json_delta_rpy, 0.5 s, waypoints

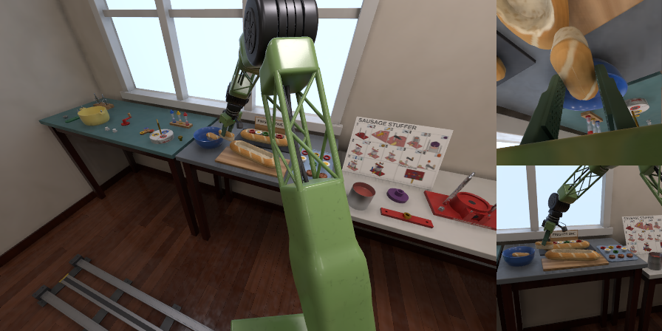R 943 237 118, 25 27 -93, -73 68 0, 38. Base. Camera 26 188 620, 78 -6 -62, -7 -100 0

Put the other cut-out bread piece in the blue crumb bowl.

{"arm": {"position": {"x": 84.0, "y": 129.4, "z": -15.6}, "rotation": {"roll": 0.3, "pitch": -0.2, "yaw": -0.5}, "grip": 0.36}, "base": {"forward": 0.1, "left": 0.1, "turn_left": 0.0}}
